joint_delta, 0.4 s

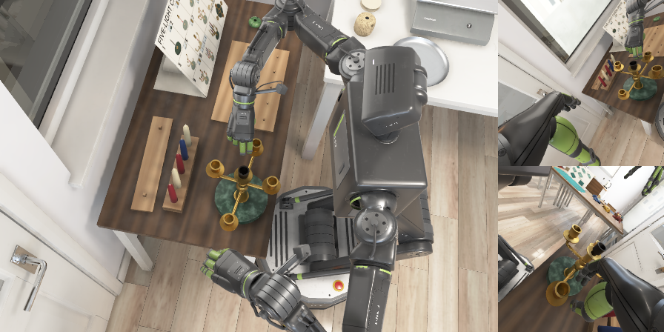R joints 67 58 -69 128 94 -63 -21, 334 -109 182, -2 1 -100, 7 100 1, 35, tips 15 23 125, 25 74 126, 8 72 125, -10 41 63, -21 39 58. L joints 71 79 -27 115 108 -94 0, 361 324 400, 0 0 -100, -77 64 0, 96, tips 15 12 123, 21 -106 124, 4 -106 125, -13 -107 122, -28 -104 102. Torso joints 405. Base. Camera 381 533 1448, -4 -41 -91, -100 -1 5

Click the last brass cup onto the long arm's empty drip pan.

R527473528466604427370513t500492500i499505500m499506500r500500503l500500502 L500500500500500500500500 B500500500
